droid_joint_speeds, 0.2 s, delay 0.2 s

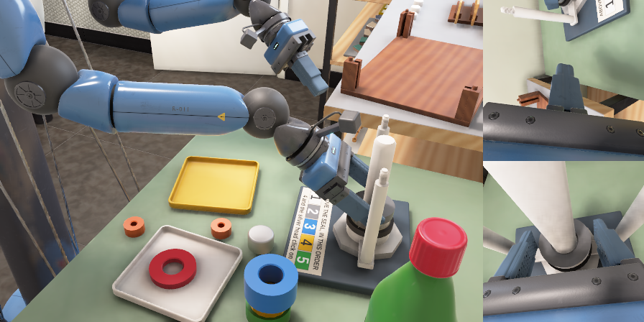R joints -15 14 74 -18 -36 -157, 681 -96 937, 80 3 -60, 3 -100 0, 77. L joints -1 -5 109 31 -57 53, 556 108 1020, 69 -45 -56, -48 30 -83, 0. Torso joints 806. Base. Camera 643 -693 1418, -23 78 -58, 96 28 -1

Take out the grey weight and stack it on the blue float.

[0.00, 0.02, -0.03, 0.01, 0.00, -0.01, 0.34, 0.00, 0.01, -0.02, 0.00, 0.00, 0.00, 1.00, 0.000, 0.000, 0.000, 0.00]
